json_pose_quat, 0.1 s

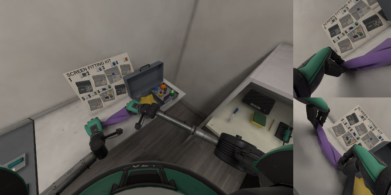R 441 88 36, 24 23 -94, 50 80 32, 0, tips 15 33 124, 21 47 124, 4 48 125, -13 47 122, -28 49 109. L 368 271 37, 45 25 -86, -72 -46 -52, 0, tips 15 -35 125, 22 -48 125, 4 -49 125, -13 -47 122, -27 -49 109. Base. Camera 93 -4 604, 64 -3 -77, -5 -100 0
{"right": {"position": [0.441, 0.088, 0.036], "rotation": [0.085, 0.279, 0.945, 0.146], "gripper": 0.000, "thumb": [0.015, 0.033, 0.124], "index": [0.021, 0.047, 0.124], "middle": [0.004, 0.048, 0.125], "ring": [-0.013, 0.047, 0.122], "little": [-0.028, 0.049, 0.109]}, "left": {"position": [0.368, 0.271, 0.037], "rotation": [0.228, -0.843, 0.467, -0.142], "gripper": 0.000, "thumb": [0.015, -0.035, 0.125], "index": [0.022, -0.048, 0.125], "middle": [0.004, -0.049, 0.125], "ring": [-0.013, -0.047, 0.122], "little": [-0.027, -0.049, 0.109]}, "base": [0.000, 0.000, 0.000]}

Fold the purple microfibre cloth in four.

{"right": {"position": [0.427, 0.078, 0.021], "rotation": [0.101, 0.277, 0.941, 0.165], "thumb": [0.016, 0.047, 0.120], "index": [0.020, 0.039, 0.121], "middle": [0.004, 0.045, 0.124], "ring": [-0.013, 0.048, 0.122]}, "left": {"position": [0.360, 0.264, 0.021], "rotation": [0.272, -0.829, 0.461, -0.162], "thumb": [0.017, -0.052, 0.119], "index": [0.020, -0.040, 0.121], "middle": [0.005, -0.045, 0.123]}}
